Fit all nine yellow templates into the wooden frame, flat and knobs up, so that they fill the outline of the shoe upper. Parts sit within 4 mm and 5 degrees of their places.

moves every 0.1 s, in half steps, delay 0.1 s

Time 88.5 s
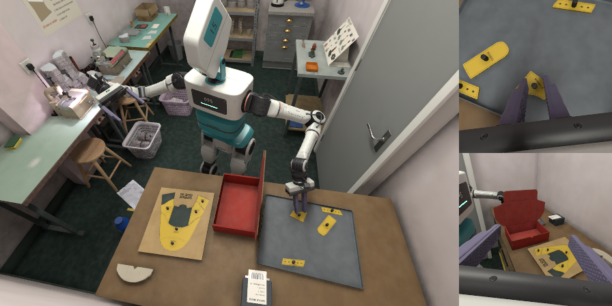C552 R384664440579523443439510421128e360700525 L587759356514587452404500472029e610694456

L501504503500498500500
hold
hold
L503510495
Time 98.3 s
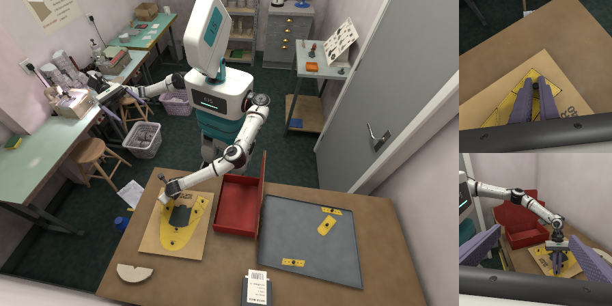C552 R384664440579523443439510421128e361700526 L409764381459587528556500583012e504682387

L500502500501500498500
hold
hold
hold
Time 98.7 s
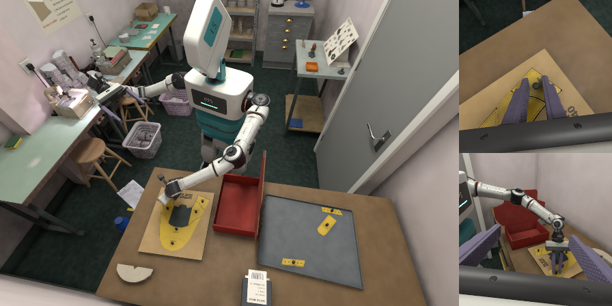C552 R384664440579523443439510421128e360700526 L409765381459587529556499583024e504683387

L500482500
L501464498500500500505
L504452484500502500500
L510444469498506499500
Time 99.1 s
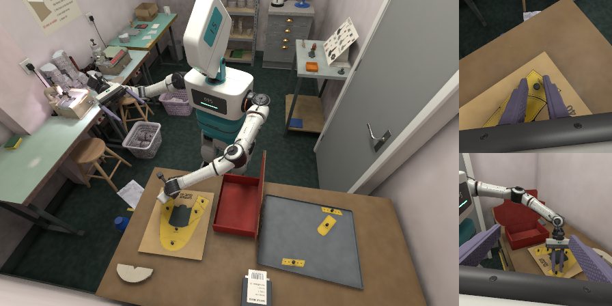C552 R384664440579523443439510421128e361700526 L410759381459587529556499583029e505680386

L515430454
L520418445499504497500
L527414442499502497500
L531416442499498497500
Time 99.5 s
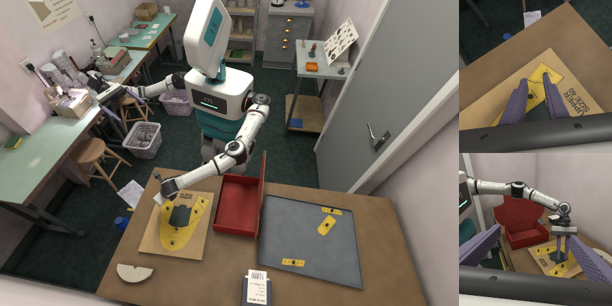C552 R384664440579523443439510421128e361700526 L414741368461588529559500581029e505671385

L538418441498494499500
L543420441500492500500
L544422442501490498500
L549424442499488497500
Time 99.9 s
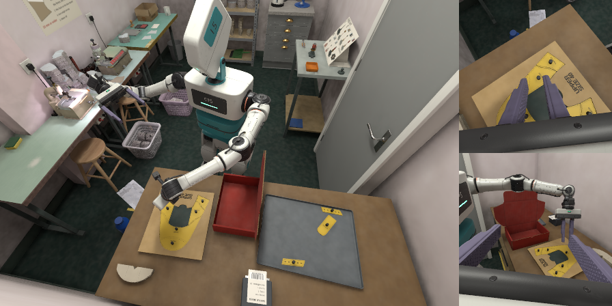C552 R384664440579523443439510421128e361700526 L422725357460588527555500584029e509665384

L553428442498486499500
L560430443500484500500e530460495
L564434443500484500500
L566436444500482500500
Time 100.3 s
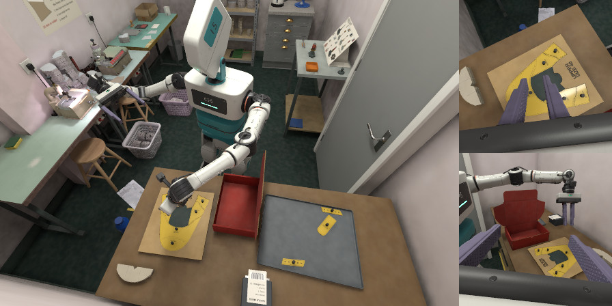C552 R384664440579523443439510421128e360700526 L434709344458588521545500589029e514656383

L570442445500478500500
L575446445500476500500
L580450447500476500500
L582454448500476500500
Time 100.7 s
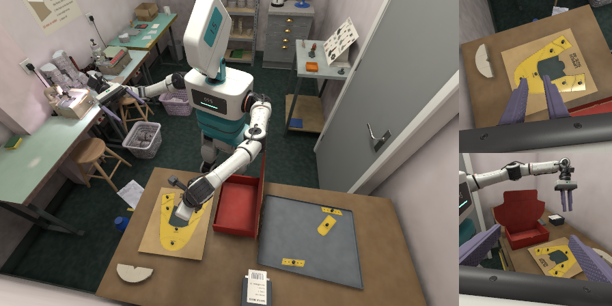C552 R384664440579523443439510421128e360700525 L450696332454588514529500596029e523650382

L585460450502476501500
L589466452502474501500
L592472454499474502500
L595478453499474502500
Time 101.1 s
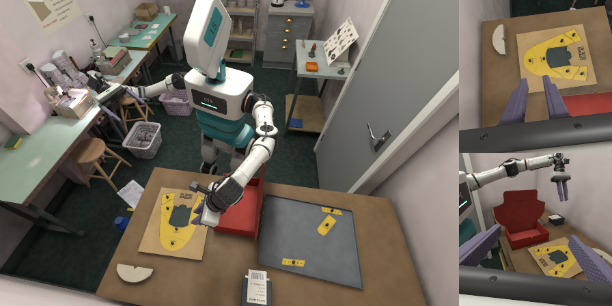C552 R384664440579523443439510421128e360700525 L472686319451587504508500600029e537646382

L596484456501472503500
L597492459499472502500
L600498461499474502500
L601504463499474502500
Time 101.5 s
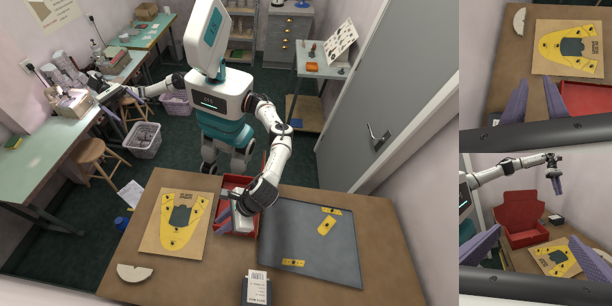C552 R384664440579523443439510421128e360700525 L491684311450586494489500599029e547646383

L601514463499474502500
L600522465499474502500e551506511
L598532469501474503500
L596538474499476502500
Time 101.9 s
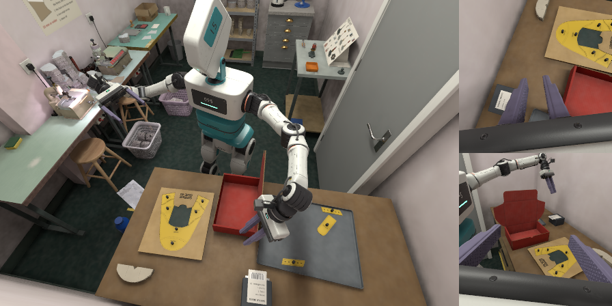C552 R384664440579523443439510421128e360700526 L516689302450585483467499594029e561649385

L592550476499476502500
L588558479499476502500
L584566483499478502500
L577574487497478501500
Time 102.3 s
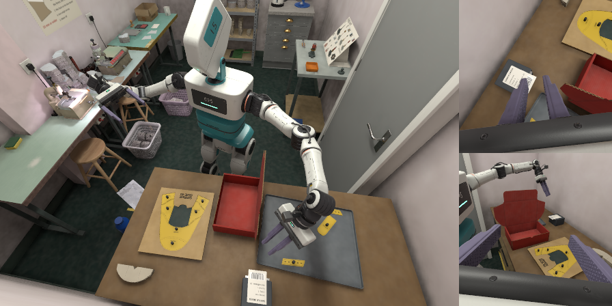C552 R384664440579523443439510421128e360700526 L536701297453584474451499587029e573655389

L571580490498476499500
L565584496500476500500
L559588500500476500500
L555592502500474500500
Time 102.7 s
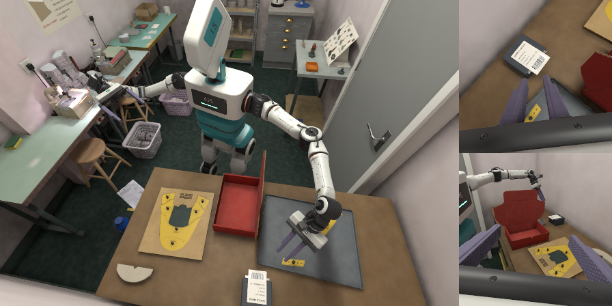C552 R384664440579523443439510421128e360700526 L551720296458584466436500577029e583663394

L554594506500474500500
L552594509500474500500
L548594512500474500500
L545594513501474498500e518514517
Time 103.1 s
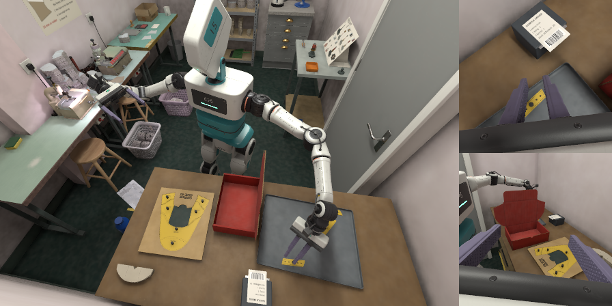C552 R384664440579523443439510421128e360700525 L562741298466584458422499562029e590669399

L538584514501476498500e510510510
L532568512500480500500
L527552510500484500500
L517536507501490498500
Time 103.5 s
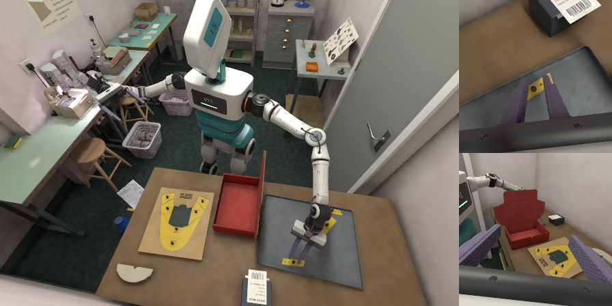C552 R384664440579523443439510421128e360700525 L569756300473585454413500550029e591671401

L507518504501494498500
hold
hold
L500510496
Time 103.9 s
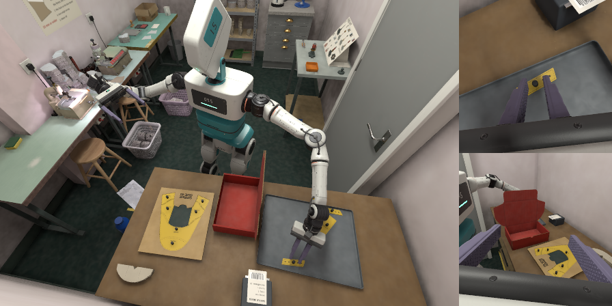C552 R384664440579523443439510421128e360700525 L570759301475585453412500547029e591672401

L500522491
L498526492
L498526495
L498520495
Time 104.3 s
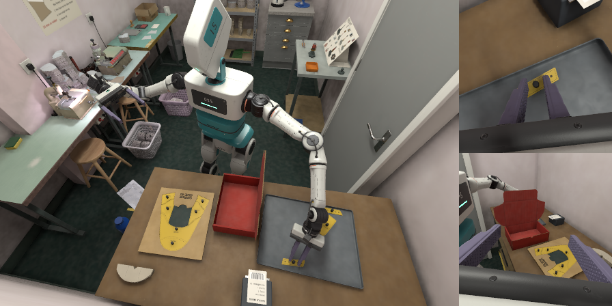C552 R384664440579523443439510421128e360700525 L570765299475585453412500547029e588675398

L498512495
L499506497
L500502500
hold
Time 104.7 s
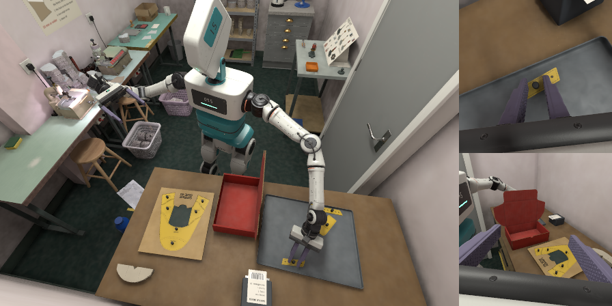C552 R384664440579523443439510421128e360700525 L570766298475585453412500547029e587676397

L500500500500500500471
L500500500
hold
hold
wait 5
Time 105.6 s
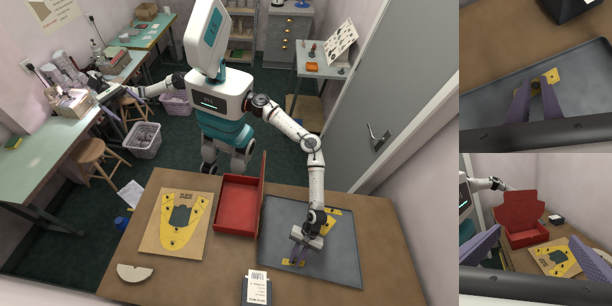C552 R384664440579523443439510421128e360700525 L570766298475585453412500547012e587676397

hold
L500498500
L500486500
L500474500
L500466500
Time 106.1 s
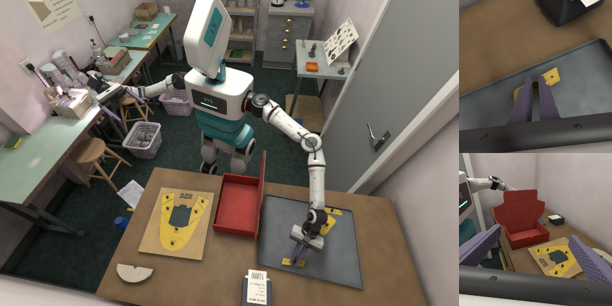C552 R384664440579523443439510421128e360700525 L570764298475585453412500547012e587675398

L500464500
L502476501
L500492500
hold
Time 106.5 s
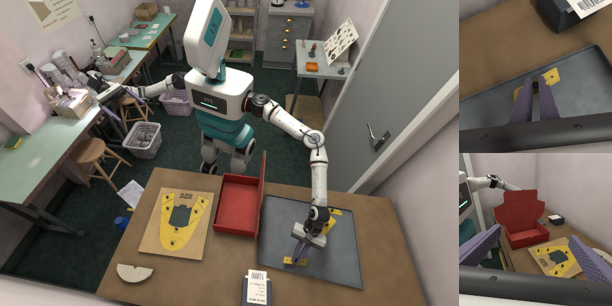C552 R384664440579523443439510421128e360700525 L570758298475585453412500547012e590672399

hold
L490474488500502500500
L480446474500504500500
L471422464500506500500
L463410462500508500500
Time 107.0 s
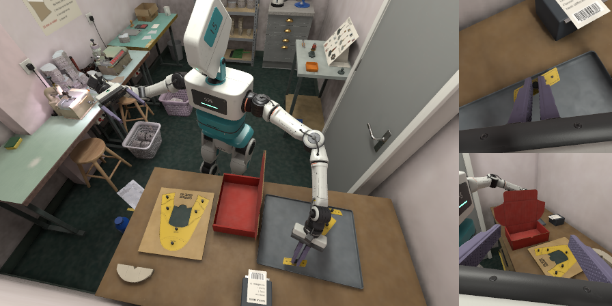C552 R384664440579523443439510421128e360700525 L568753296474585454412500548012e588671398

L457404466500510500500e468470476
L453404473500512500500e466466475
L448404479500516500500e463468476
L444404486500520500500e460468477
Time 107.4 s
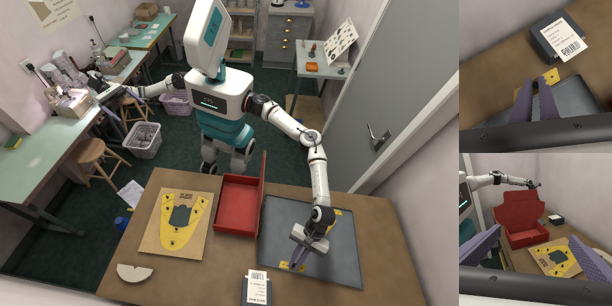C552 R384664440579523443439510421128e360700526 L557729288470585456417500556012e579663391

L438408494500522500500
L433412503500522500500
L427418509501524498500
L423422513501528498500
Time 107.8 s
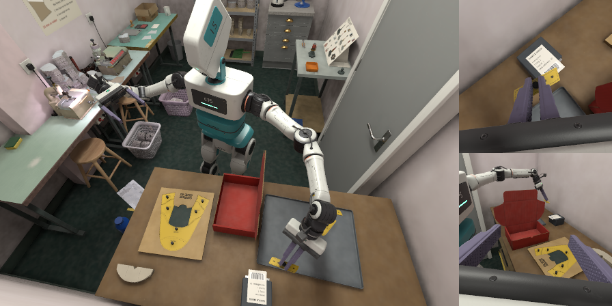C552 R384664440579523443439510421128e361700526 L545711287464585461426500567012e573658388

L417428519500530500500
L415436527500530500500
L412444533500528500500
L409450535503530499500
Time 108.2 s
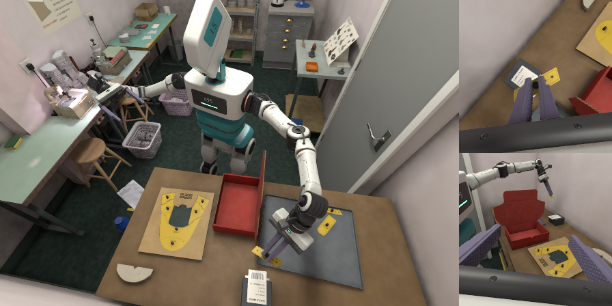C552 R384664440579523443439510421128e361700526 L527695292457585470443501582012e564651386

L403458537503530499500
L400466539500530500500
L400474542500530500500
L402480543500528500500
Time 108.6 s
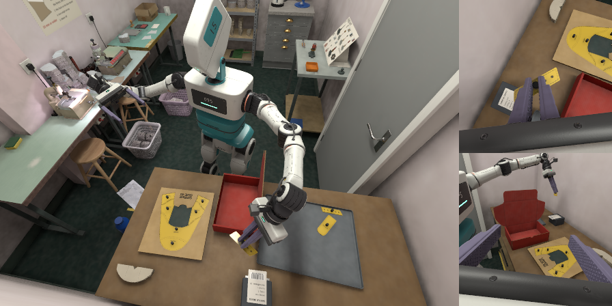C552 R384664440579523443439510421128e361700526 L506686300453586481463500593012e555647384

L400492544500528500500e455484494
L398498543502528501500e449492498
L398506543500526500500
L400516544500524500500
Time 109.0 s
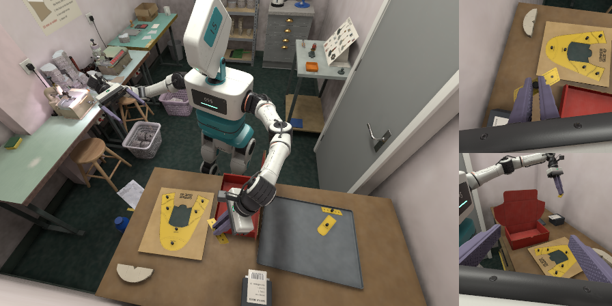C552 R384664440579523443439510421128e360700525 L481683311450586493486500599012e542644383

L401522545500524500500
L402530543500524500500
L405538542500522500500
L409546542502520501500
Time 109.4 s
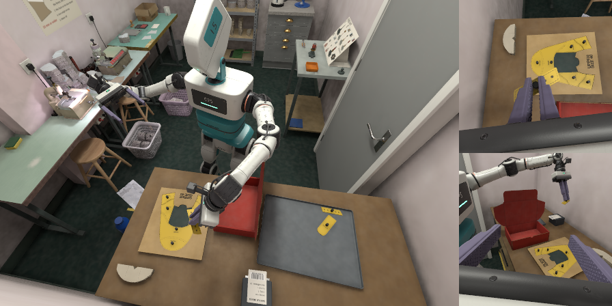C552 R384664440579523443439510421128e360700526 L462688320450586501503500600012e533646382

L414552543502520501500
L417560542499520502500
L423568543499518502500
L430574542499518502500
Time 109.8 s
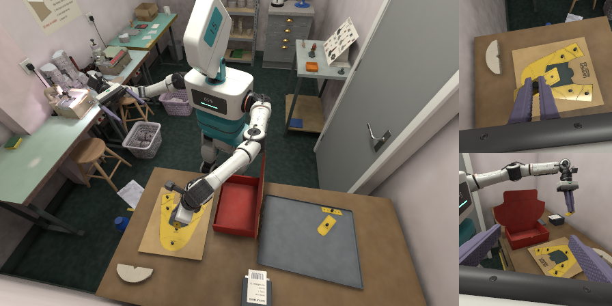C552 R384664440579523443439510421128e360700526 L440701331451586510520500598012e519654382

L437580541499518502500
L444584541502516501500
L452590540502514501500
L460594540499514502500
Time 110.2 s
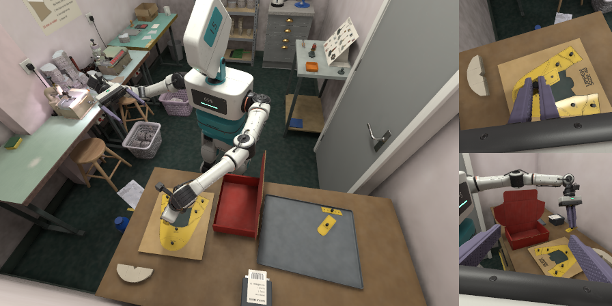C552 R384664440579523443439510421128e360700526 L427720340452586518533499594012e510664383

L472598540499514502500
L483600541499514502500e488546505
Re501502498 L492604541501514503500e495546504
L500600538501512503500
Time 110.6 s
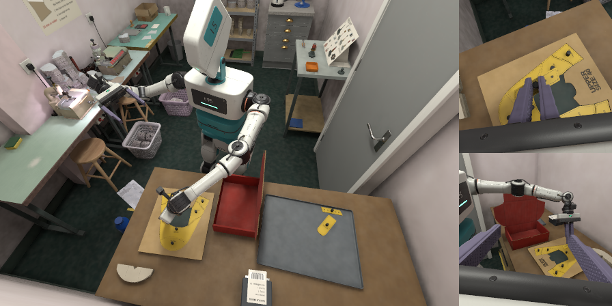C552 R384664440578523442439510421128e361700526 L421741350453585523543500590012e508674384

L506584531500510500500
L508556520500506500500
L508542511500504500500
L503530504
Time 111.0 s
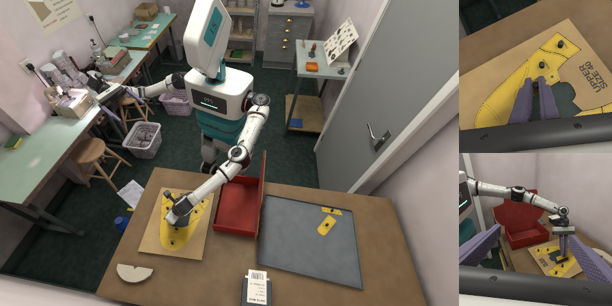C552 R384664440579523443439510421128e361700525 L422758356454585526549500587012e509682385

L500520500
L500512500
L500506500
hold
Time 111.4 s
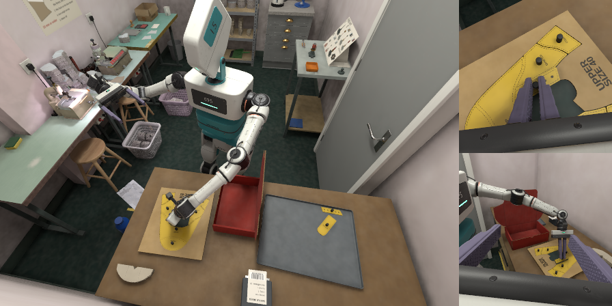C552 R384664440579523443439510421128e361700525 L422762356454585526550500587012e507684386

hold
L498502499
L499504497500498500500
L500506500
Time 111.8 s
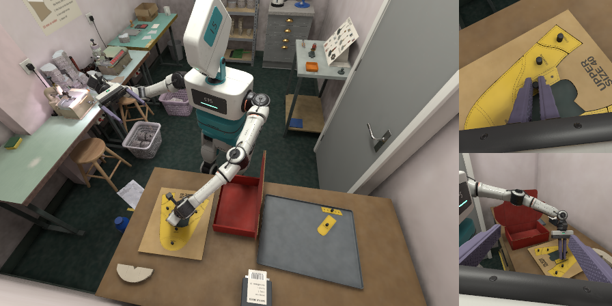C552 R384664440579523443439510421128e361700525 L422763356454585526550500587012e507684386

L501506498
L501506498
L500504500
L497504501
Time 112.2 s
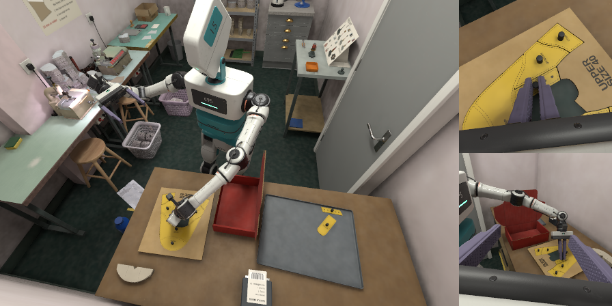C552 R384664440579523443439510421128e361700525 L422764355454585526549500587012e507685387

L496504503
hold
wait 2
L500502500500500500512
hold
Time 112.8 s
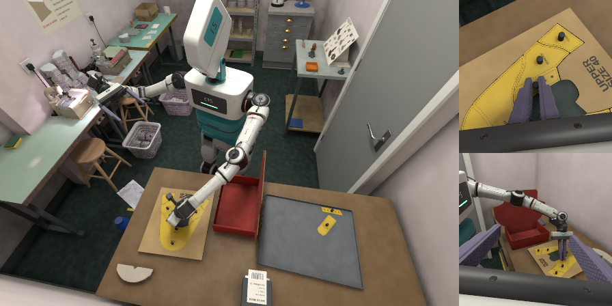C552 R384664440579523443439510421128e361700525 L422765356454585526549500587012e506686387

hold
hold
hold
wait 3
L500480500
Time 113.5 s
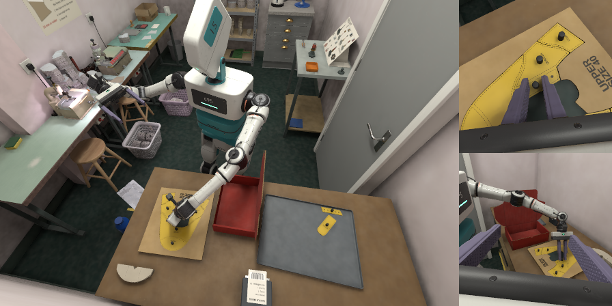C552 R384664440579523443439510421128e361700525 L422765356454585526549500587024e506686387

L498462499500500500505
L488454484500490500500
L477450472500480500500
L472436458500472500500
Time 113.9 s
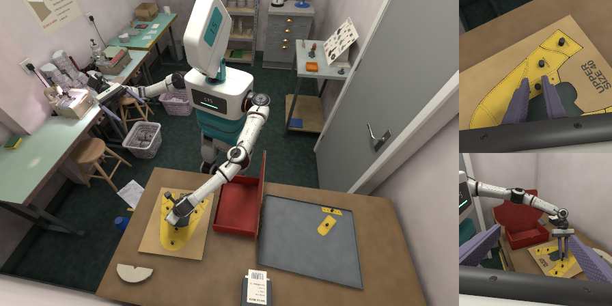C552 R384664440579523443439510421128e361700525 L420757354453585523544500590029e507680385

L475426448501464498500
L485422442501462498500
L497424442498462499500
L509426441498462499500
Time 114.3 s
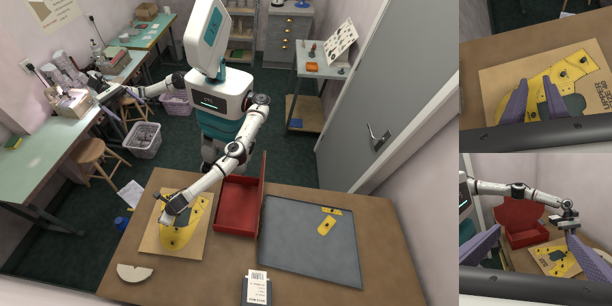C552 R384664440579523443439510421128e361700525 L416741342449585510519499598029e506671385

L519428440500462500500
L527430440500462500500
L538434441500460500500
L546436443500460500500
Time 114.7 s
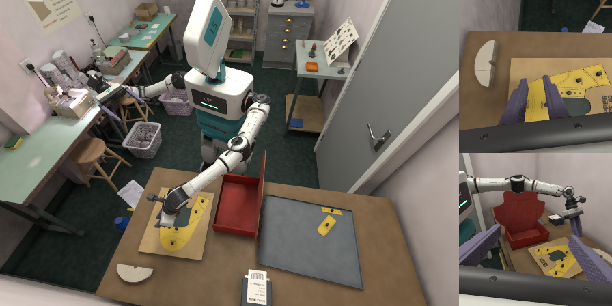C552 R384664440579523443439510421128e361700525 L419727330448586497493500600029e509664384

L552440444501462498500
L559442448501464498500
L566446449500462500500e539454498
L572450450498462499500
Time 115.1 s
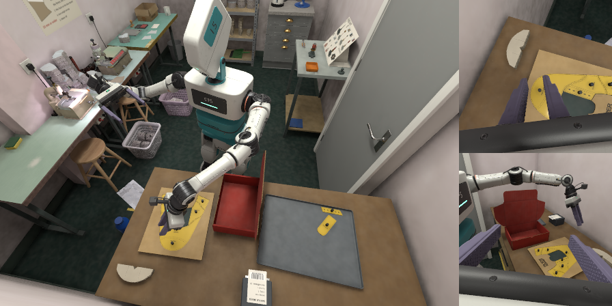C552 R384664440579523443439510421128e361700525 L431713318452586482464499593029e517654382

L577454453501462498500
L580458456501462498500
L583462458500462500500
L589466461500464500500
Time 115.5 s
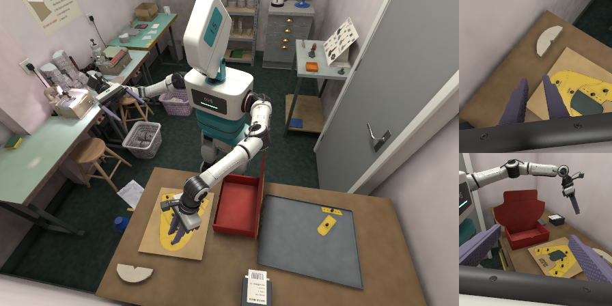C552 R384664440579523443439510421128e361701525 L448702307460586469438500579029e527646383

L591468465501464498500
L594474468501462498500
L596478469501462498500
L598482473500462500500
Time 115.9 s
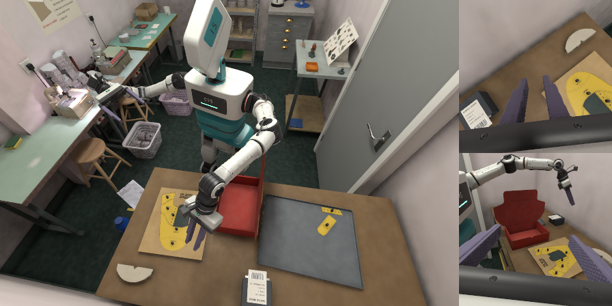C552 R384664440579523443439510421128e361701525 L471695298472586458416500555029e539639384

L600486478500462500500e547496505
L601490481501464498500e547504505
L602494484501464498500e543502505
L601498488500462500500e546504507
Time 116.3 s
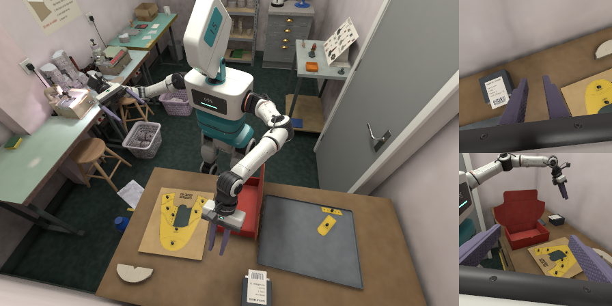C552 R384664440579523443439510421128e361701525 L490692294483586453405500532029e547639385

L604502492500462500500e544504507
L602506495501462498500e542506511
L602512500501462498500e542514506
L602516504501462498500e543516509
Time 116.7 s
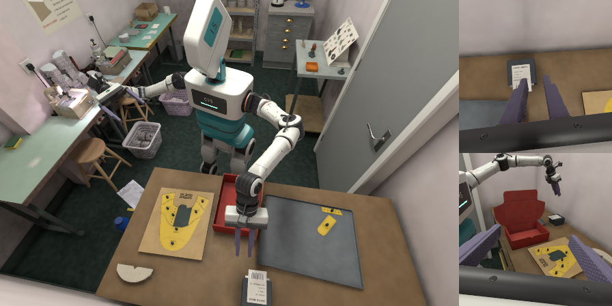C552 R384664440579523443439510421128e361701525 L513692292498586450400499504029e557640387

L601520506500462500500
L599522510500462500500e542520511
L598526516501462498500e540522510
L598532520501464498500
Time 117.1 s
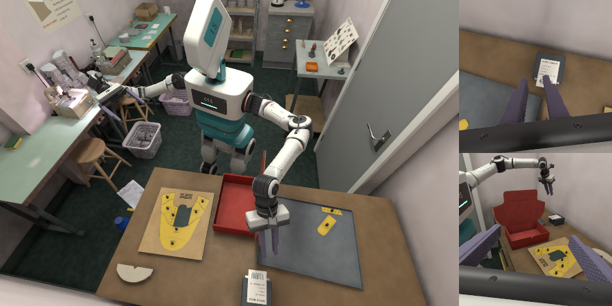C552 R384664440579523443439510421128e360701525 L535696293512586451403499474029e567644389

L595534521500464500500
L593536525500462500500e538528514
L590540530501462498500
L590544535501462498500
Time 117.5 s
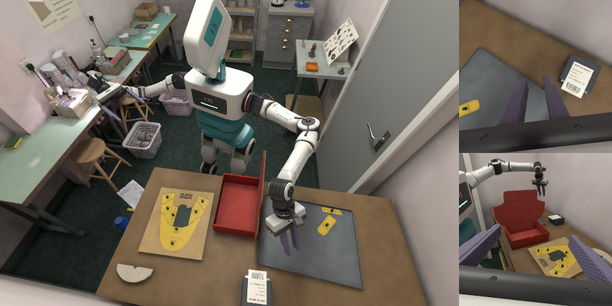C552 R384664440579523443439510421128e361700525 L559705298527586458416499445029e578650393

L588546538500462500500
L584550542500464500500
L580552545501464498500e533534520
L577552548501464498500
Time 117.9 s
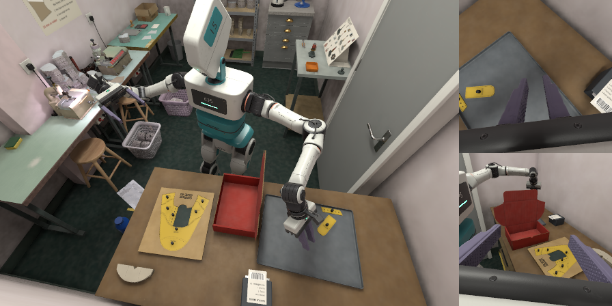C552 R384664440579523443439510421128e361701525 L579716307538586467435499424029e586657398

L577554550500462500500
L574554553500462500500
L571556558500464500500
L567558561501464498500
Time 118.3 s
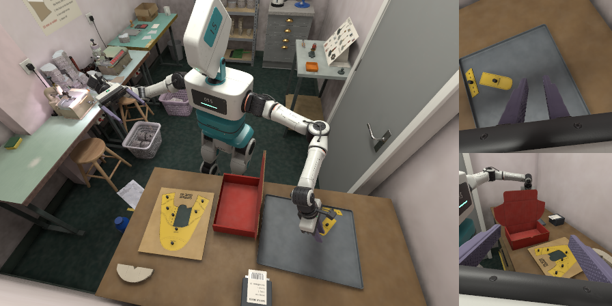C552 R384664440579523443439510421128e360701525 L593726317545586478457499410029e591661401

L565558562503464499500
L563556565502464501500
L562556567500464500500
L558556569500464500500
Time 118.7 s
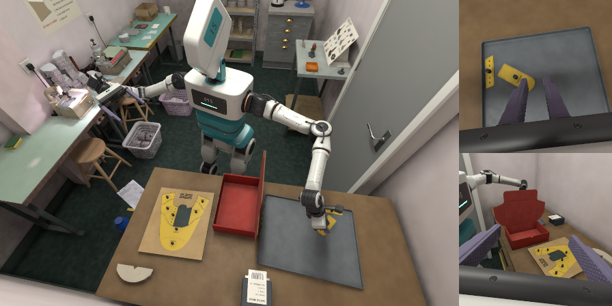C552 R384664440579523443439510421128e360701525 L608739331550586492483500401029e597666407

L557554571500464500500
L556552573500464500500
L554550574500464500500
L547542568500468500500
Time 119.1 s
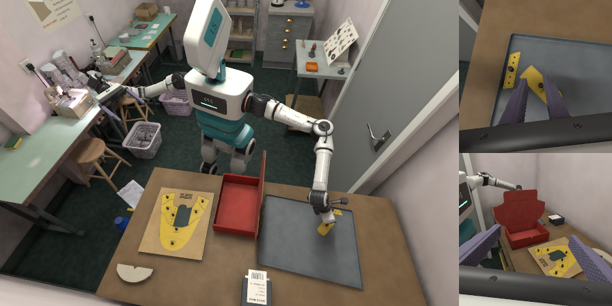C552 R384664440579523443439510421128e360701525 L623752348550586507515500401029e602670414

L540532557500474500500
L529522543500480500500
L520514531502486501500
L509506516
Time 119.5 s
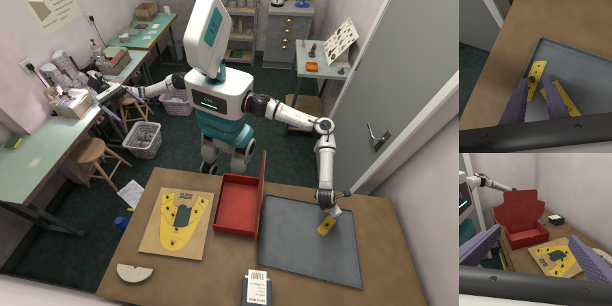C552 R384664440579523443439510421128e360701525 L631759360548586516533500405029e604672418

L502502505501498498500
L500500500
L500500500500500500500
L500500500
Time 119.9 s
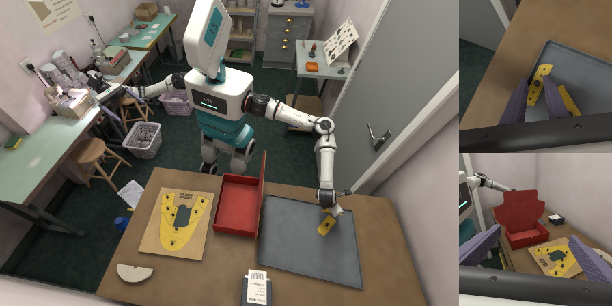C552 R384664440579523443439510421128e360701525 L632760361548586518535500406029e604672418

hold
L505504498
L512510499
L511518501
